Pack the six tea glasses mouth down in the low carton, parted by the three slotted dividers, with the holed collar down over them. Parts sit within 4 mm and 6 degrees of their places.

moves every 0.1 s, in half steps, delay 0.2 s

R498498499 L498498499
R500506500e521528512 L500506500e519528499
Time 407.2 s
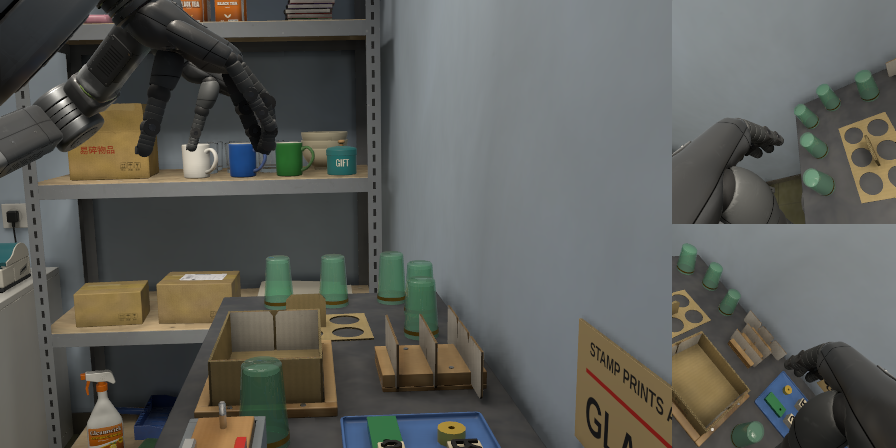C509 R464506424500600500594500534096t515488623i521606624m504606625r487607622l472604602e451482340 L457510518500600500406500465096t515512623i521394624m504394625r487393622l472396602e380498554

R502520501e551572532 L502520501e548572499
R504534501499500502500e567602549 L504534499499500502500e566604496
R502530501e562596553 L502530501e567598490
R495510496501500498500e537558538 L494510498e552568486
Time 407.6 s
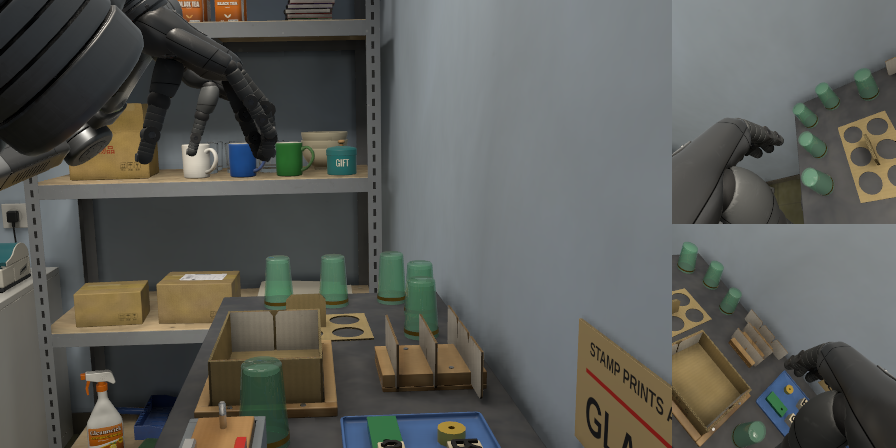C509 R464509424500600500594500534096t515488623i521606624m504606625r487607622l472604602e456488343 L457513518500600500406500465096t515512623i521394624m504394625r487393622l472396602e384505554

R489496495e515520519 L489494495501500498500e528532489
hold
hold
hold
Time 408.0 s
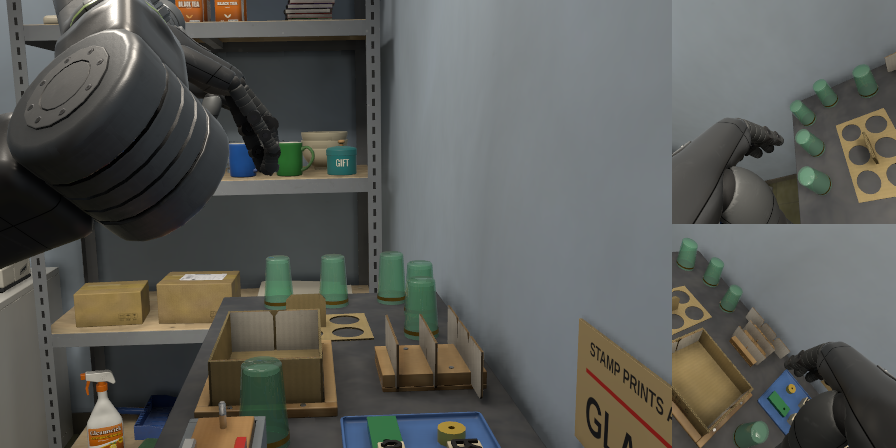C509 R464511424500600501594500534096t515488623i521606624m504606625r487607622l472604602e464501350 L457515518500600499406500465096t515512623i521394624m504394625r487393622l472396602e395519552

hold
hold
Li501500500r500513502l500503502
L496496499i502500500m501500500r500546492l502524507
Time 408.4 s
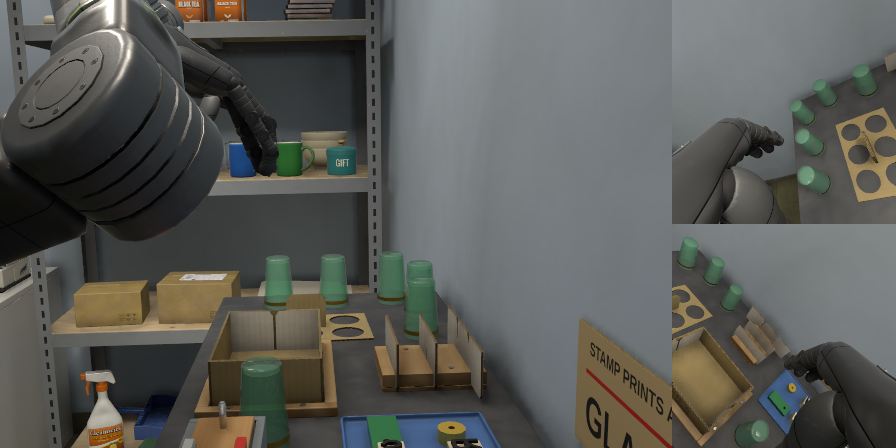C509 R464511424500600500594500534096t515488623i521606624m504606625r487607622l472604602e464502351 L457515518500600500406500465096t515512623i521394624m504394625r487393622l472396602e395520552

Li502500500m502500500r502561468l506556494
Lr503549450l507561465
Lr502521455l504537454
Lr501504476l501509465
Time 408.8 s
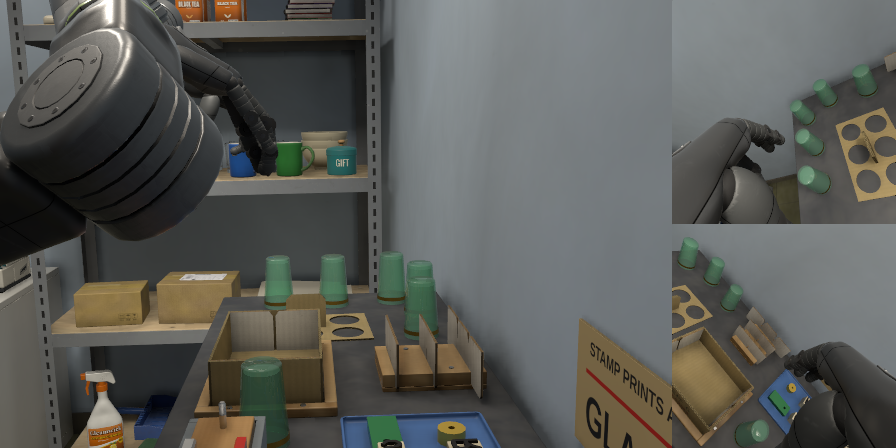C509 R464511424500600500594500534096t515488623i521606624m504606625r487607622l472604602e464502350 L457515518500600500406500465096t515512623i523395624m505394625r488450602l476440605e395519552

Ll500500488
Lr500499497l501500498
Ll501500498
Ri501500500r500487501l500497502 Ll500499497
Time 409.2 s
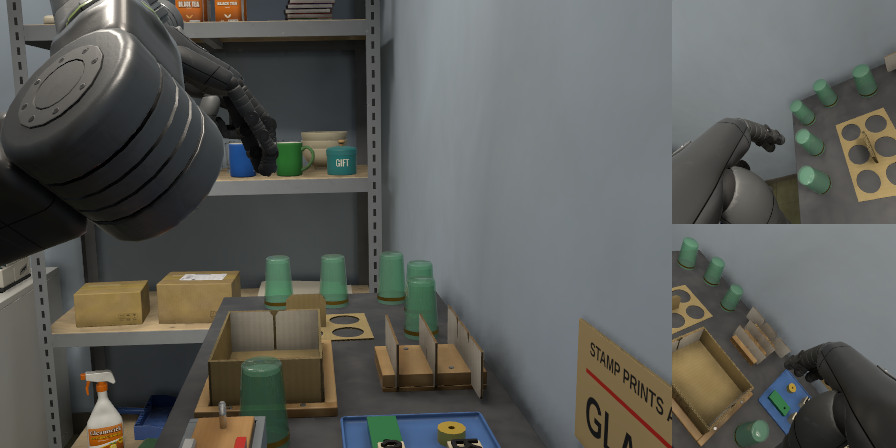C509 R464511424500600500594500534096t515488623i521606624m504606625r487607622l472604602e464502350 L457515518500600500406500465096t515512623i523394624m506394625r490460567l478462562e395519552

Ri502500500m501500500r500460494l502476507
Ri502500500m502500500r502439468l506444494
Rm502500500r503450451l507439465
Rr502476457l504463454 Ll501500500
Rr501495478l501491465
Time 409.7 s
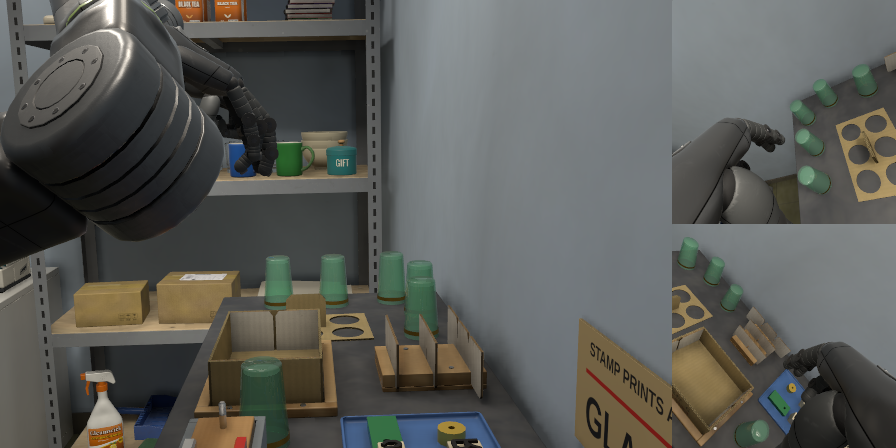C509 R464511424500600500594500534096t515488623i523605624m505606625r487564613l474575609e464502350 L457515518500600500406500465096t515512623i523394624m506394625r490459566l478461560e395519552

Rl500500488
Rr500500495l501501495
Rr500501496 B501503494
Rr500500498 B502510480
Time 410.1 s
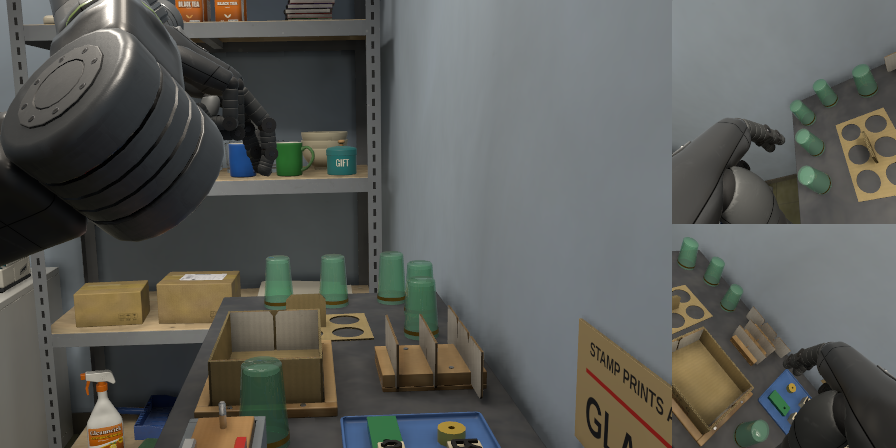C509 R464511424500600500594500534096t515488623i523606624m506606625r490539570l478538562e464502350 L457515518500600500406500465096t515512623i523394624m506394625r490459566l479461560e395519552

Rr500500499 B504519462
Rr500500499 B506527447
B508533437
B509535433
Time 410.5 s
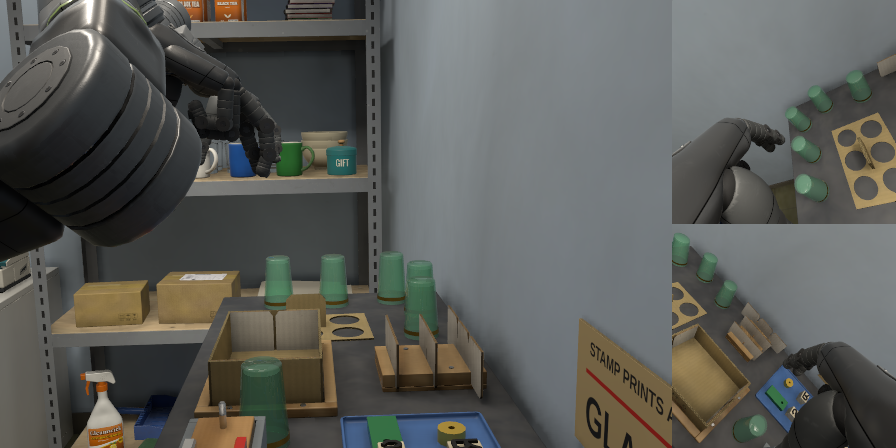C509 R464511421500600501596500529096t515488623i523606624m506606625r490540567l479539560e460502348 L462515515500600500404500470096t515512623i523394624m506394625r490459566l479461560e401520554

B509534433
B508529441
R498498496 B506524453
B503515470
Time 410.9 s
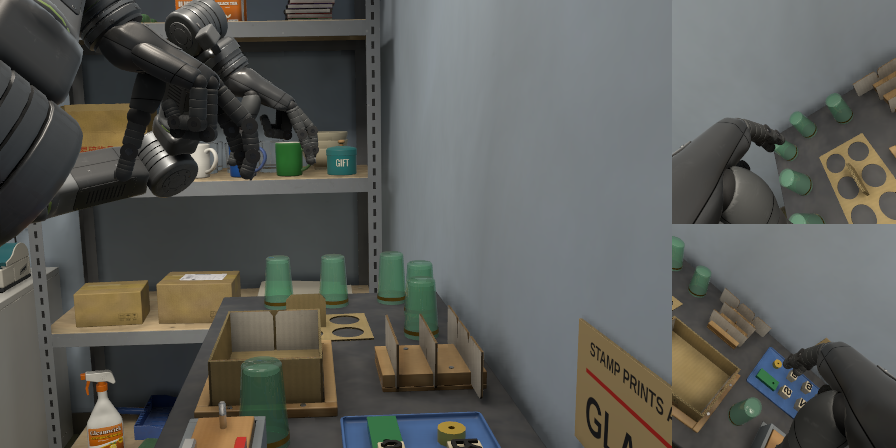C509 R460511416500600500599500511096t515488623i523606624m506606625r490540566l479539560e443502345 L476515509500600499401500489096t515512623i523394624m506394625r490459566l479461560e424520557

hold
hold
hold
hold
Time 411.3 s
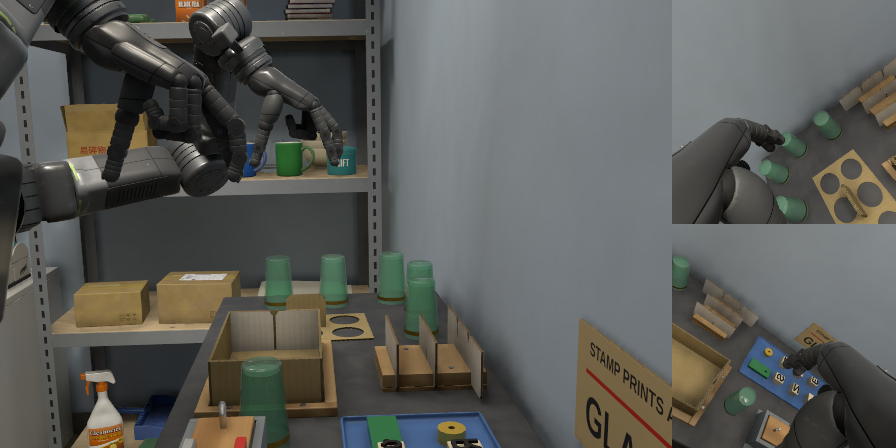C509 R458511413500600500600500501096t515488623i523606624m506606625r490540566l479539560e434502343 L483515504500600499400500499096t515512623i523394624m506394625r490459566l479461560e436519557

hold
hold
hold
hold
